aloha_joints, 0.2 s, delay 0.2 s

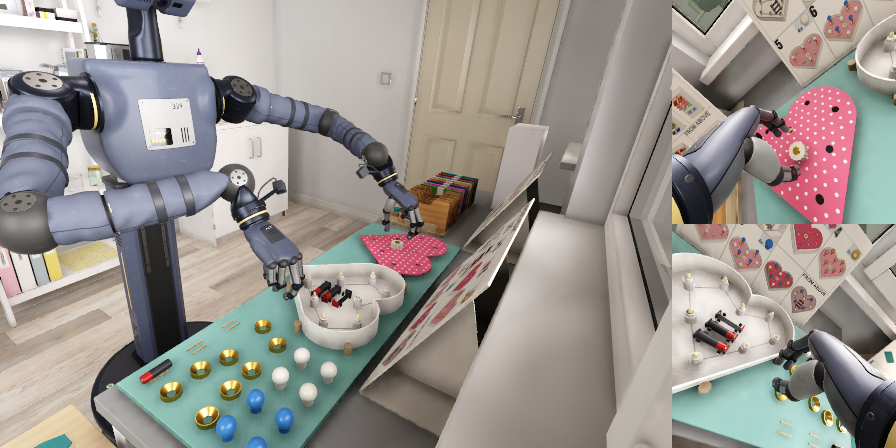R joints 63 23 -76 102 32 -83 68, 552 -20 85, 0 0 -100, 99 11 0, 19, tips 15 30 125, 24 63 126, 6 64 125, -10 41 63, -21 39 59. L joints 45 73 -56 102 51 -54 43, 546 418 77, 0 0 -100, -99 -13 0, 56, tips 15 -11 124, 24 -82 125, 6 -83 125, -10 -40 66, -22 -39 60. Torso joints 647. Base. Camera 1021 -438 489, -59 71 -39, 76 65 6
[0.780, 1.275, -0.980, 1.781, 0.897, -0.935, 0.757, 0.58, 0.015, -0.011, 0.124, 0.024, -0.082, 0.125, 0.006, -0.083, 0.125, -0.010, -0.040, 0.066, -0.022, -0.039, 0.060, 1.092, 0.410, -1.326, 1.786, 0.555, -1.445, 1.189, 0.19, 0.015, 0.030, 0.125, 0.024, 0.063, 0.126, 0.006, 0.064, 0.125, -0.010, 0.041, 0.063, -0.021, 0.039, 0.059, 0.647, 0.000, 0.000, 0.000]

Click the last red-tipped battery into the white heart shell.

[0.782, 1.276, -0.979, 1.782, 0.898, -0.936, 0.756, 0.58, 0.015, -0.011, 0.124, 0.024, -0.082, 0.125, 0.006, -0.083, 0.125, -0.010, -0.041, 0.066, -0.021, -0.039, 0.060, 1.040, 0.691, -1.270, 1.966, 0.615, -1.366, 1.105, 0.19, 0.015, 0.030, 0.125, 0.024, 0.063, 0.126, 0.006, 0.064, 0.125, -0.010, 0.041, 0.066, -0.021, 0.039, 0.059, 0.647, 0.000, 0.000, 0.000]
